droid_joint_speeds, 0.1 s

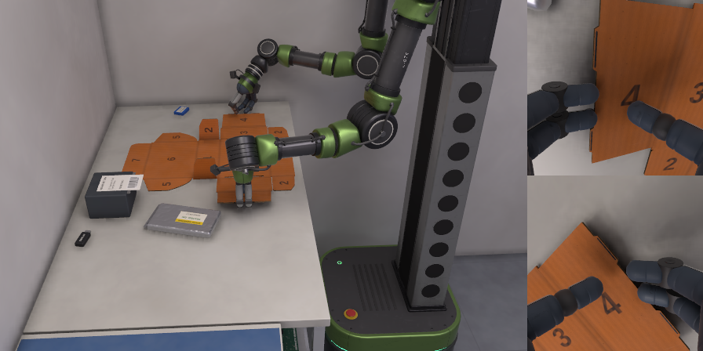R joints 19 -5 101 46 -69 95, 523 -281 28, 32 -1 -95, -57 -80 -18, 22, tips 0 -18 129, 12 17 131, -12 25 134. L joints 17 9 85 50 -105 82, 504 240 24, 0 -19 -98, 2 -98 19, 22, tips 0 18 130, 12 -21 132, -12 -21 132. Torso joints 687. Base. Camera 475 1486 892, -2 -84 -54, -100 3 -2

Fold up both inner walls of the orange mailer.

[-0.33, 0.21, 0.11, -0.45, -0.59, 0.32, 0.94, 0.000, 0.000, 0.000, 0.000, 0.000, 0.000, 0.000, -0.015, -0.008, -0.38, -0.08, 0.42, -0.43, 0.06, 0.40, 0.94, 0.000, 0.000, 0.000, 0.000, 0.014, -0.009, 0.000, 0.015, -0.008, 0.000, 0.000, 0.000, 0.00]
